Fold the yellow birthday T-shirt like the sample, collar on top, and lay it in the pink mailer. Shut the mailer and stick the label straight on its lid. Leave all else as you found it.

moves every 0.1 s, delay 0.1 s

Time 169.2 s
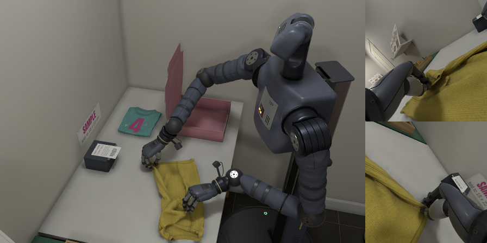C540 R468813549495600498408494461000t515536625i521551626m503552626r487550622l472551609e531746629 L506807489447582480577557529000t513458624i521452625m506451625r487453621l473451610e617781460

Rt501515495i499493497m501495497
Rt503530487i498484493m501491495
Rt505543476i497476488m501488493
Rt507544475i499474487m501487493
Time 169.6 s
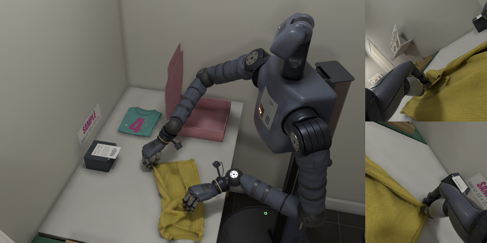C540 R468813549495600498408494461000t514538625i518552626m504549625r487547622l472549609e531746629 L506807489447582480577557529000t513458624i521452625m506451625r487453621l473451610e617781460

hold
Ri498474487
hold
hold
hold
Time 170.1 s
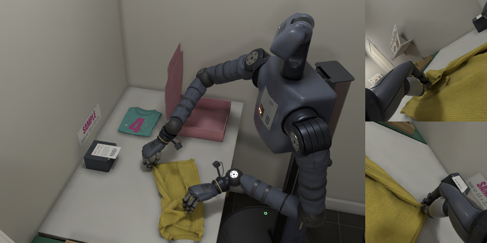C540 R468813549495600498408494461000t516539625i522551626m506550626r487547622l472549609e531746629 L506807489447582480577557529000t513458624i521452625m506451625r487453621l473451610e617781460

hold
R500498500
R501496500499501501500
R502492501499501504500
R504489502498502505500
R506489502497503506500
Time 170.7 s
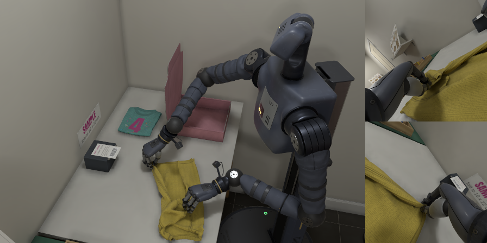C540 R468810550491600497408490462000t516539625i522551626m506550626r487547622l472549609e532746631 L506807489447582480577557529000t513458624i521452625m506451625r487453621l473451610e617781460

R508490502497503507500
R509493503498502508500e511502508
R510494503498502508500e511502508
R511496502497503507500
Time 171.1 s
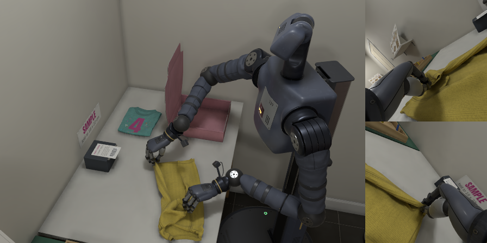C540 R471806551480598493408479467000t516539625i522551626m506550626r487547622l472549609e537748635 L506807489447582480577557529000t513458624i521452625m506451625r487453621l473451610e617781460

R511498502497503507500
R510499502497502508500
R511501502497502508500
R511503502498503508500
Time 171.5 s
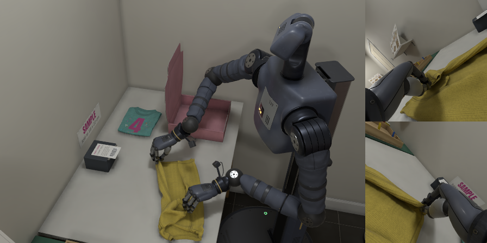C540 R476805551469594490410467471000t516539625i522551626m506550626r487547622l472549609e544751637 L506807489447582480577557529000t513458624i521452625m506451625r487453621l473451610e617781460

R511503502498503508500
R511504501498502508500
R511505502498502508500
R510506502498503508500
